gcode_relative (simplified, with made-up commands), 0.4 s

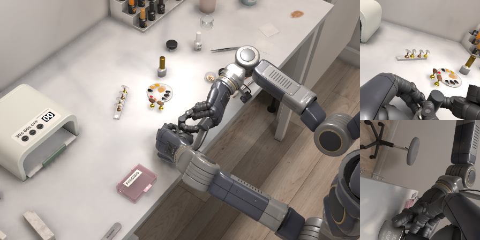R 555 45 58, 63 67 -40, -71 70 5, 13, tips 14 32 124, 25 58 126, 6 61 124, -10 43 56, -22 42 51. L 562 54 22, 21 -78 -59, -97 -26 0, 25, tips 16 -26 124, 24 -65 125, 7 -66 125, -10 -43 56, -22 -42 51. Camera 95 770 1052, 36 -55 -75, -81 -59 4

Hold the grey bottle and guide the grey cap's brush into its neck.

T1 G91 G1 X0.0 Y0.0 Z0.0 A-0.1 B0.0 C-1.5 S0.0
T1 M100 (thumb) 1.2 1.0 -0.7
T2 G91 G1 X0.0 Y0.0 Z0.0 A0.0 B0.0 C0.0 S10.1
